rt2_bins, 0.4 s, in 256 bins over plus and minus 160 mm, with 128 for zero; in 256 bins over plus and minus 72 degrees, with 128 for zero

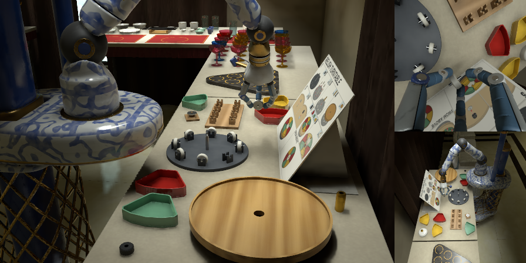R 477 294 143, 0 34 -94, 87 46 17, 31, tips 0 -25 146, 18 10 145, -22 14 146. Base. Camera 507 -956 574, -16 91 -39, 99 17 -2

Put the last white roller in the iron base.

0 115 104 115 128 128 144 226 128 128 128 128 128 128 128 128 128 128 129 128
